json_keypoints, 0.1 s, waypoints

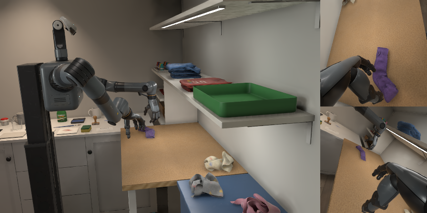R 401 -116 990, 9 14 -99, 58 80 17, 80, tips 17 -2 124, 28 95 124, 6 95 125, -17 95 121. L 533 354 939, -34 43 -84, -52 66 55, 60, tips 17 -8 123, 27 -85 125, 6 -85 125, -16 -85 121. Base. Camera 336 -1633 1463, 14 97 -22, 99 -15 -4
{"right": {"points": [389.6, -133.1, 1108.6, 371.7, -156.0, 981.8, 429.9, -76.1, 998.8], "thumb": [16.9, -1.8, 123.8], "index": [28.0, 94.9, 124.4], "middle": [5.6, 95.1, 124.7], "ring": [-16.9, 95.0, 121.1]}, "left": {"points": [574.2, 302.3, 1039.8, 512.5, 380.1, 961.3, 554.1, 327.2, 917.4], "thumb": [16.8, -8.2, 123.3], "index": [27.0, -84.9, 124.8], "middle": [5.6, -85.2, 124.6], "ring": [-16.0, -85.1, 120.6]}, "base": [0.0, 0.0, 0.000]}

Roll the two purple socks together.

{"right": {"points": [389.5, -133.1, 1109.1, 372.0, -155.9, 982.3, 430.0, -76.4, 999.4], "thumb": [17.0, -1.7, 123.8], "index": [28.4, 94.1, 125.1], "middle": [5.6, 95.1, 124.4], "ring": [-16.9, 95.2, 121.1]}, "left": {"points": [560.0, 320.2, 1048.9, 505.2, 388.0, 957.2, 550.8, 331.2, 923.2], "thumb": [16.9, -8.2, 123.4], "index": [26.8, -85.2, 124.8], "middle": [5.6, -85.3, 124.6], "ring": [-15.9, -85.3, 120.6]}}
